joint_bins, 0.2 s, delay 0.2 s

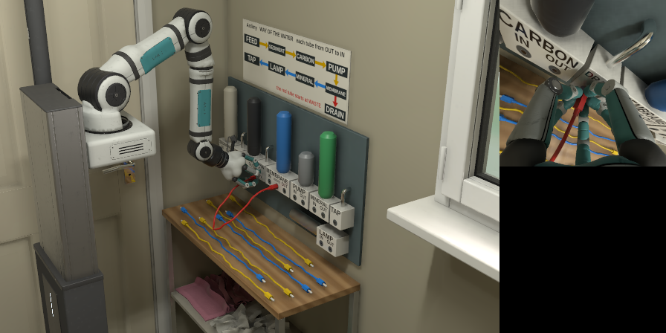R joints -12 61 123 14 -59 108, 604 65 1002, 82 -3 -57, -21 -95 -25, 15, tips 0 -14 142, 15 -4 143, 8 12 142, -9 15 145, -17 -7 144. Torso joints 945. Base. Camera -578 -1834 1956, 48 79 -38, 85 -52 -1

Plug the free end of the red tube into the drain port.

129 134 130 123 111 130 22 128 128 128 128 128 128 128 128 128 128 128 128 128 128 128 128 128 128 128
